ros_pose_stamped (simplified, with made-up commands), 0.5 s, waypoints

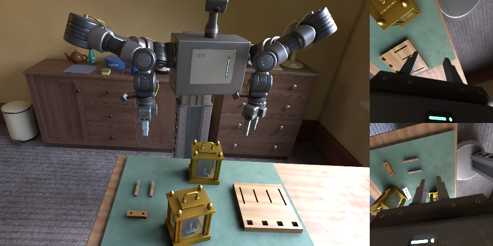R 380 -340 238, 0 0 -100, -99 17 0, 23. L 425 91 243, 1 0 -100, -60 80 0, 60. Base. Camera 1220 -406 765, -84 22 -50, 22 97 7
right_pose: {position: {x: 0.3796, y: -0.3405, z: 0.2382}, orientation: {x: -0.644, y: 0.765, z: 0.002, w: 0.000}}
right_gripper: {position: 0.0230}
left_pose: {position: {x: 0.4249, y: 0.0909, z: 0.2433}, orientation: {x: -0.316, y: 0.949, z: -0.002, w: 0.003}}
left_gripper: {position: 0.0595}
base: {forward: 0.0000, left: 0.0000, turn_left: 0.000}

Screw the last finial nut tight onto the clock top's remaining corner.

right_pose: {position: {x: 0.3795, y: -0.3402, z: 0.2384}, orientation: {x: -0.644, y: 0.765, z: 0.002, w: 0.000}}
left_pose: {position: {x: 0.3920, y: 0.1734, z: 0.2536}, orientation: {x: -0.439, y: 0.898, z: -0.001, w: 0.001}}
